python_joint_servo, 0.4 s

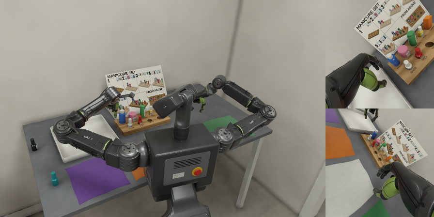R joints 108 76 -81 116 108 -75 -1, 400 -263 181, -2 0 -100, 71 71 -1, 38, tips 15 20 124, 24 73 125, 6 73 125, -10 41 65, -21 39 59. L joints 97 53 -78 112 66 -80 55, 522 199 153, 9 0 -100, -99 8 -9, 39, tips 15 -20 125, 24 -74 125, 6 -74 125, -10 -40 66, -22 -39 59. Torso joints 275. Base. Camera -775 376 967, 81 -29 -51, -31 -95 5
right.servo_j([1.883, 1.322, -1.411, 2.033, 1.878, -1.311, -0.009])
right.gripper.move(0.038)
right.move_thumb(0.015, 0.020, 0.124)
right.move_index(0.024, 0.073, 0.125)
right.move_middle(0.006, 0.073, 0.125)
right.move_ring(-0.010, 0.041, 0.065)
right.move_little(-0.021, 0.039, 0.059)
left.servo_j([1.693, 0.917, -1.363, 1.950, 1.148, -1.403, 0.959])
left.gripper.move(0.039)
left.move_thumb(0.015, -0.020, 0.125)
left.move_index(0.024, -0.074, 0.125)
left.move_middle(0.006, -0.074, 0.125)
left.move_ring(-0.010, -0.040, 0.066)
left.move_little(-0.022, -0.039, 0.059)
torso.move(0.275)
base.move(0.000, 0.000, 0.000)

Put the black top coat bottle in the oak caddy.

right.servo_j([1.880, 1.323, -1.413, 2.035, 1.876, -1.309, -0.009])
right.move_thumb(0.015, 0.019, 0.124)
left.servo_j([1.689, 1.129, -1.349, 1.973, 1.187, -1.380, 0.880])
left.move_thumb(0.015, -0.019, 0.125)
left.move_ring(-0.010, -0.040, 0.065)
left.move_little(-0.021, -0.039, 0.060)
torso.move(0.276)
